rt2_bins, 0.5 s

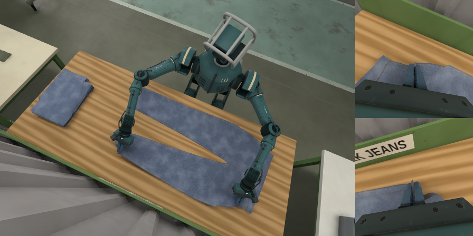R 732 -349 83, 67 -4 -74, -4 -100 2, 6. L 725 392 81, 65 13 -75, 19 -98 0, 4. Base. Camera 825 -26 1112, -38 -8 -92, -39 92 8

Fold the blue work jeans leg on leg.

0 98 129 167 128 124 131 246 101 128 166 128 124 121 255 128 128 128
